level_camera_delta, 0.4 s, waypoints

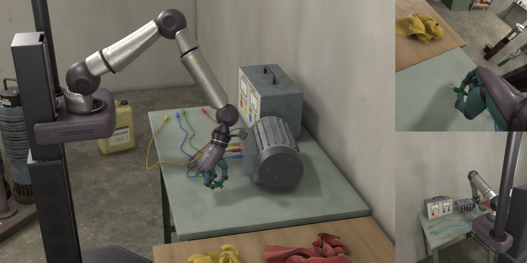R 48 964 1443, 23 97 -10, -80 13 -59, 0, tips 18 35 106, 19 54 108, 6 45 62, -10 43 56, -22 42 50. Base. Camera 1010, -1 46 89, 100 2 0

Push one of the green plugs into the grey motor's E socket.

R500487547514446493499t502512494i503487492m500500500r500500500l500500500 B500500500
